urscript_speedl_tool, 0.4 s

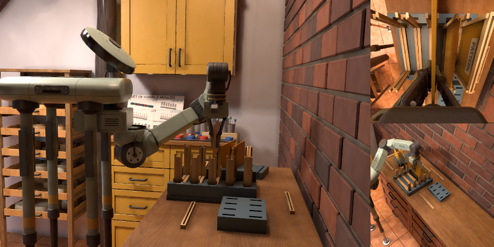R 110 231 1342, 0 100 1, 99 0 -17, 2. Base. Camera 411, 0 12 99, 100 -2 0

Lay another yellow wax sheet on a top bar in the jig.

speedl(in_tool([-0.002, 0.000, 0.130, -0.02, 0.00, 0.00]), a=5)
rq_move(255)
set_base([0.000, 0.000, 0.000])
